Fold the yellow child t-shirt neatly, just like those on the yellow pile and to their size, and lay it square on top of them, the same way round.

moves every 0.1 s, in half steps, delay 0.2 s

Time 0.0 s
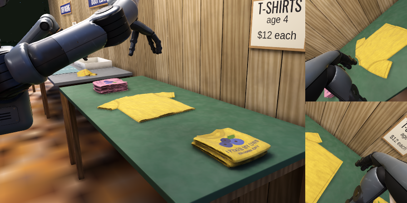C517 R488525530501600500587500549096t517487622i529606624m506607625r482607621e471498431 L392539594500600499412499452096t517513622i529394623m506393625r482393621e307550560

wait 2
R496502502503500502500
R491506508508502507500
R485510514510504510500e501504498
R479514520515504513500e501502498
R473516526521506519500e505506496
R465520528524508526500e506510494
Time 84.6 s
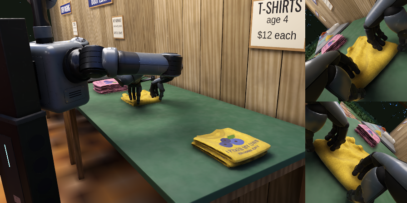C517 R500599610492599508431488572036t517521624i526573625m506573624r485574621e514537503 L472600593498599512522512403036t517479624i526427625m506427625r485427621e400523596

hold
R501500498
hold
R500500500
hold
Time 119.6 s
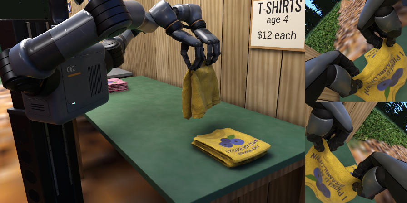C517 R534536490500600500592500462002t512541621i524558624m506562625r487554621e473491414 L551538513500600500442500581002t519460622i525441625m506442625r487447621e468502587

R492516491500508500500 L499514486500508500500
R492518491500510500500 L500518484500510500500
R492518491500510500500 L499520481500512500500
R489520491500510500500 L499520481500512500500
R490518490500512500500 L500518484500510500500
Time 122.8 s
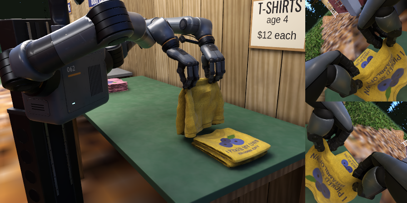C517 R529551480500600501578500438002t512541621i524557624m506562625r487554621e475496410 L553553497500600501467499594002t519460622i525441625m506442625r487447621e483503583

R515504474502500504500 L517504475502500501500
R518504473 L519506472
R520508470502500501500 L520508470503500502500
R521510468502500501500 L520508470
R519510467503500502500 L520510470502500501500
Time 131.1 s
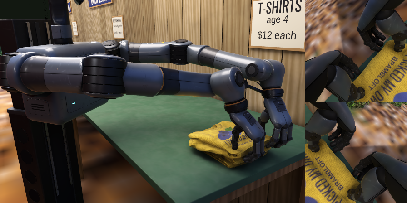C517 R565591427482595525576529441032t517523624i526571625m506571624r485571621e473524387 L587593443483595525470471591032t516477624i526429625m506429625r485429621e526526514

R494464499498500499500 L500460507
R492456498497500498500 L503454511497498498500
R489454498495500497500 L503452511495498497500e501472522
R486454501495500497500 L503452515495498497500
R485456503494500494500e490468490 L500454521493498496500
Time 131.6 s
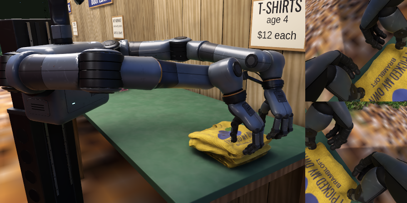C517 R563583427483596523576527441032t517523624i526571625m506571624r485571621e472520386 L588585444484596524469472591032t516477624i526429625m506429625r485429621e527523517

R482458508494500494500 L498456527493496496500
R477458512493500496500 L498458531494496494500
R472460516493500496500 L496460535494498494500
R471460518493500496500 L494460538493498496500
R466464522493498496500 L491462543493498496500
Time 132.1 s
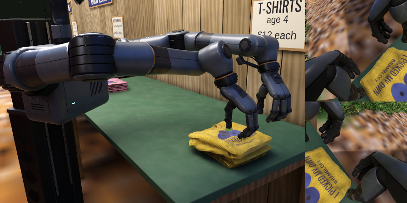C517 R559572428488598518577521439032t517523624i526571625m506571624r485571621e469512383 L588573450487598518466479592032t516477624i526429625m506429625r485429621e526516528

R464464526493498496500 L490466550493496496500
R462466529493500496500 L488468553493496496500
R459468532493500496500e492470502 L488468557494498494500
R457470535493500496500 L487472559494498494500
R454474536493500496500 L486474561493498496500e466482559
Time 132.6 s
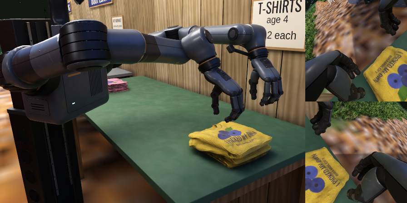C517 R550562434492599511578513439032t517523624i526571625m506571624r485571621e466506381 L586563462492599511462487592032t516477624i526429625m506429625r485429621e521512544

R458478533495500497500 L487480559495498497500
R462482529495500497500 L489484551497498498500
R471488522 L491490539497498498500
R479494516497500501500 L494494527
R491496508 L496498514
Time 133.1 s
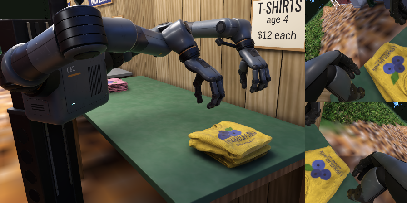C517 R538555443497600505578506438032t517523624i526571625m506571624r485571621e464500382 L583557478496600506460493591032t516477624i526429625m506429625r485429621e513509559

hold
R500500500
hold
Lt501500500i500499500
Lt515495501i501490501m500495501r500499501
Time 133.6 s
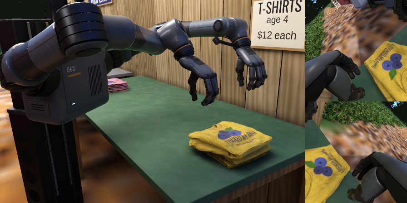C517 R536554445496600504578505438032t517523624i526571625m506571624r485571621e465499383 L582556481496600504460494591032t516477624i526429625m506429625r485429621e511508562

Lt540475493i503465497m500474504r499487502
Lt550455477i506442482m500443495r497462499
Lt535441461i506446474m500432479r495448489
Lt500442458i503470480m500450474r494445474
Lt484462472i501489490m500476482
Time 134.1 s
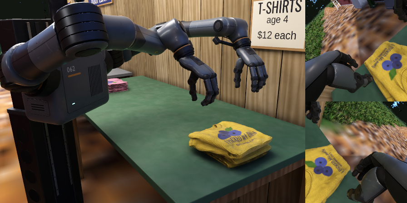C517 R536554445496600504578506438032t517523624i526571625m506571624r485571621e465499383 L582556481496600505460494591043t558455617i529392621m506399629r484411623e511508562

Lt491487491i501494494m500496496r499488491
Lt497497499i500504502m500505504r500501501
Lt502502501i497526512m500522513r501513509
Lt502503502i495547509m500543512r503533513
Lt503503501i496543500m500550502r504548506
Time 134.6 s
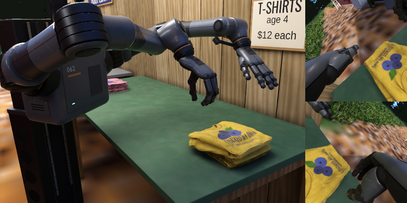C517 R536554445496600504578506438032t517523624i526571625m506571624r485571621e465499383 L582556481496600505460494591027t563400576i533361600m506352606r479360601e511508562

Lt501502502i497530493m500539494r504544496
Lt502502501i499513495r502525493
Lt502502501m500508497
Lt502502501r500504498
Ri500501500 Lm500501499
